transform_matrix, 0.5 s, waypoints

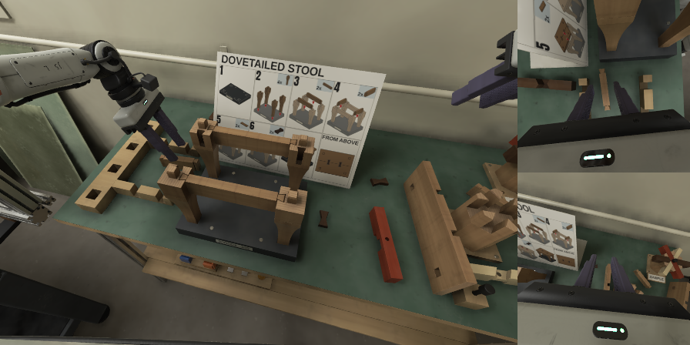R 513 -362 311, 57 -7 -82, -13 -99 0, 35. L 591 248 79, -4 -34 -94, -99 12 0, 48. Base. Head 2 52. Camera 145 3 553, 62 2 -79, 3 -100 0
right matrix: 0.811 -0.132 0.570 0.513 -0.109 -0.991 -0.074 -0.362 0.575 -0.002 -0.818 0.311; gripper: 0.035
left matrix: -0.114 -0.993 -0.042 0.591 -0.932 0.122 -0.341 0.248 0.344 0.001 -0.939 0.079; gripper: 0.048
base: 0.000 0.000 0.000
head: 0.033 0.906

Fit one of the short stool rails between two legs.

right matrix: 0.811 -0.131 0.571 0.513 -0.109 -0.991 -0.074 -0.362 0.575 -0.002 -0.818 0.311
left matrix: -0.114 -0.993 -0.042 0.592 -0.932 0.121 -0.341 0.248 0.343 0.000 -0.939 0.024
